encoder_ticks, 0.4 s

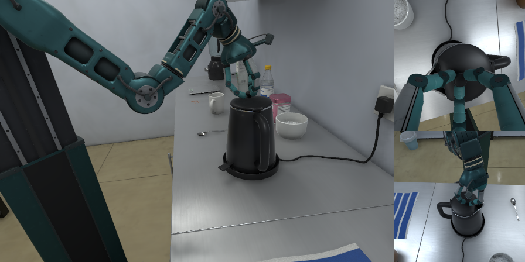R joints -66 35 101 6 -95 146, 322 467 242, 31 1 -95, 10 -99 2, 17, tips 0 -16 152, 15 9 152, -15 9 152. Torso joints 829. Camera 632 -102 436, -62 66 -43, 76 65 -10
1299,2452,3201,2116,966,3710,17,0,-16,152,15,9,152,-15,9,152,829

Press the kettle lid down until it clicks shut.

1299,2458,3206,2118,953,3713,23,0,-20,151,17,10,152,-18,10,151,829
